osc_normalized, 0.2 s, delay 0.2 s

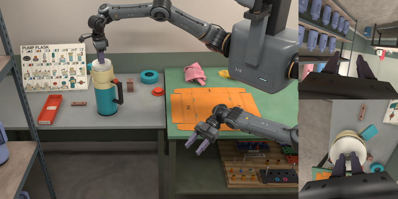R 482 -674 1076, 0 0 -100, -38 -93 0, 19. L 537 20 924, 92 0 -39, 0 100 0, 49. Base. Camera 1351 629 1876, -56 -60 -57, -72 69 -3

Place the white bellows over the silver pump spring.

[0.000, 0.000, 0.000, 0.000, 0.000, 0.000, -0.25, 0.000, 0.000, 0.000, 0.000, 0.000, 0.000, -0.05, 0.000, 0.000, 0.000]
